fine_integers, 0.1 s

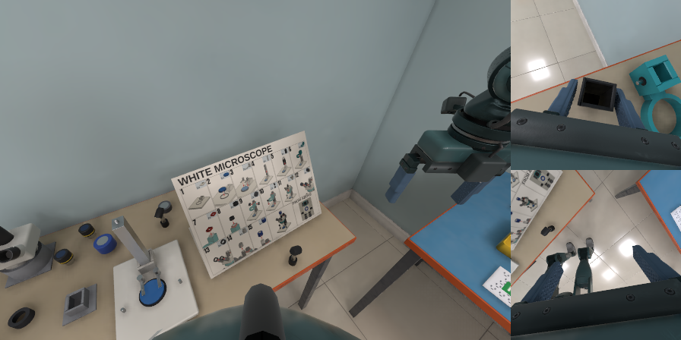R 369 -297 330, 0 1 -100, 0 -100 -1, 110. L 47 755 67, 3 64 -77, 100 -6 -2, 56. Base. Camera 113 2 611, 75 2 -66, 2 -100 0
36901,-29705,33027,-31349,-2,-20,11000,4692,75492,6725,-18785,-17586,-6675,5629,0,0,0

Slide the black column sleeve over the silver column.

36882,-29718,33005,-31349,-3,-23,11000,4690,75492,6725,-18785,-17592,-6700,5929,1,-1,0
